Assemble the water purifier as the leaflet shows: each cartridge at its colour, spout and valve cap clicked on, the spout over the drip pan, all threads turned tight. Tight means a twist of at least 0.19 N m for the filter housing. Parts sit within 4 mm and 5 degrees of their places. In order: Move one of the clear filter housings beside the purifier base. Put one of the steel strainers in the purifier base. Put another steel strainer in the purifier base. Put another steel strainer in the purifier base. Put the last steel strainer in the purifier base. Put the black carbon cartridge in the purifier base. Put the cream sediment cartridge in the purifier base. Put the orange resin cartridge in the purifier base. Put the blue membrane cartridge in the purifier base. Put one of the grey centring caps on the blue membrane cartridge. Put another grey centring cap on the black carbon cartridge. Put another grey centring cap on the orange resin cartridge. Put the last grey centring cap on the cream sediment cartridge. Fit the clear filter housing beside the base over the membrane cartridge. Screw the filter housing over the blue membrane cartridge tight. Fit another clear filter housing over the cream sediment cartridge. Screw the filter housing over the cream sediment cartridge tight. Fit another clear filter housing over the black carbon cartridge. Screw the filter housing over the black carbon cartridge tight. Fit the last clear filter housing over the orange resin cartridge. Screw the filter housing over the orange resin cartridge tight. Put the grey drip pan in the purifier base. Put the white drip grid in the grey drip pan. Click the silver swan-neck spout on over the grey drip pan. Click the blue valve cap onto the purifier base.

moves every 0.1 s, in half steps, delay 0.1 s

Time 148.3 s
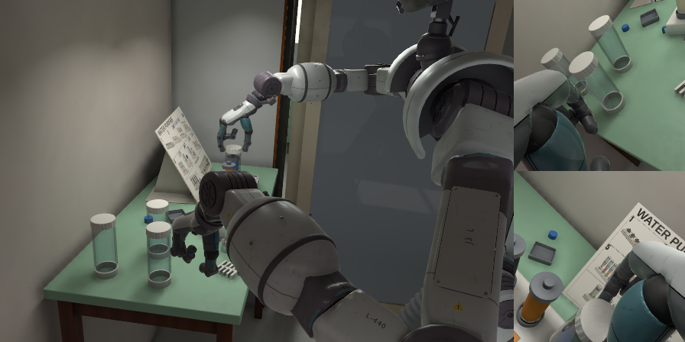C521 R491618617501600501405501470039t521517653i521599655m509554590e624556656 L478635446500600500574500433018t524469633i525414636m509446593e563600337

R498500499497428500500m500500502
R500500500498424499500e456526496
R500502500498420499500
R498500499498410499500
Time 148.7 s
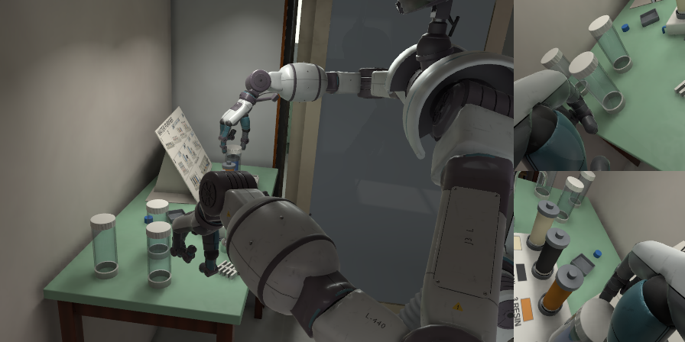C521 R491618617500600501433501426039t521517653i521599655m509554592e616561655 L478635446500600500574500433018t524469633i525414636m509446593e563601337

R498500499500400497500
R498500499500392497500
R500502497500390497500e383538466
R500500497501390496500
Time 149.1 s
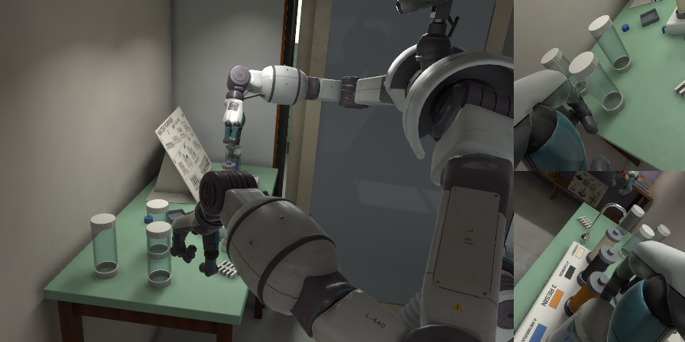C521 R491618617499600500500500400039t521517653i521599655m509554592e597570650 L478635446500600499574500433018t524469633i525414636m509446593e563600337

R500498497502392494500
R500500497502422494500
R498498499501462496500
R502498501503490497500
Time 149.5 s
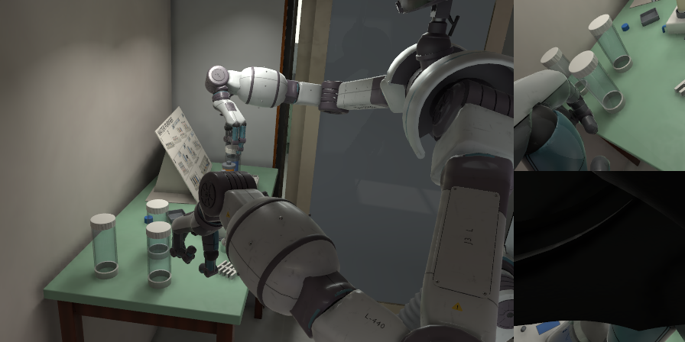C521 R491618616500600500552500415039t521517653i521599655m509554592e582573645 L478635445500600500574500433018t524469633i525414636m509446593e563600337

hold
Ri500499500
R498502499501504498500t500504500i500496500
R498502499501506498500t500507500i500495500
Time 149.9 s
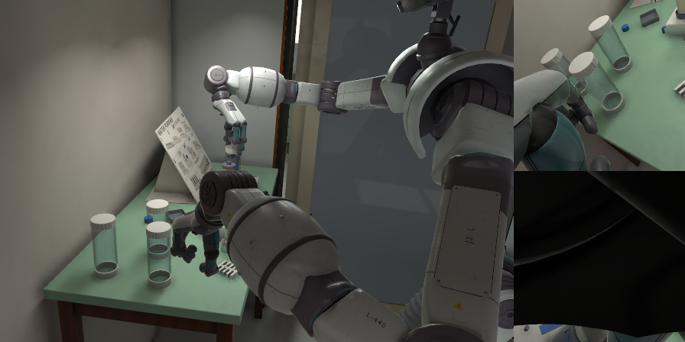C521 R491618616501600501552500415038t521517653i521597655m509554592e581573644 L478635446500600500574500433018t524469633i525414636m509446593e563600337

R500500500501512498500t500505500i500495500e510492506
R502500501500520500500t500501500i500497500
R502500501500548500500t501512498i502487498m500500498
R500500500500580500500t503523496i504476495m500499496
